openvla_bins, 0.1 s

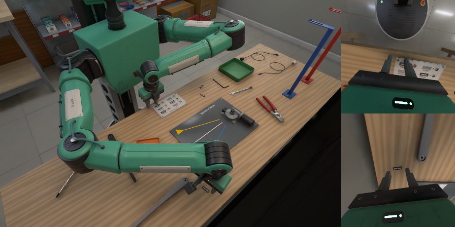R 127 250 650, 3 64 77, -75 -49 44, 42. L -92 -47 924, -5 58 81, 79 -47 38, 34. Base. Camera 694, -2 -64 -77

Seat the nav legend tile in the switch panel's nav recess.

128 128 128 128 128 128 97 127 127 128 128 128 128 79 128 128 128
